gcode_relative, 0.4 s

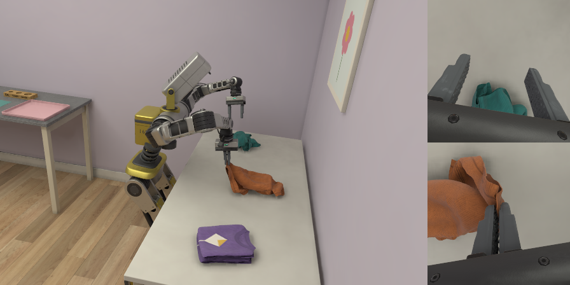R 370 -68 930, 14 0 -99, -99 -7 -14, 4. L 351 343 1031, 15 -40 -90, -95 21 -25, 66. Base. Camera 514 -1608 1735, -13 90 -41, 98 18 8

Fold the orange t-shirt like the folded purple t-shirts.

T1 G91 G1 X-51.4 Y-10.6 Z-46.4 A-0.3 B5.9 C2.5 S0.0
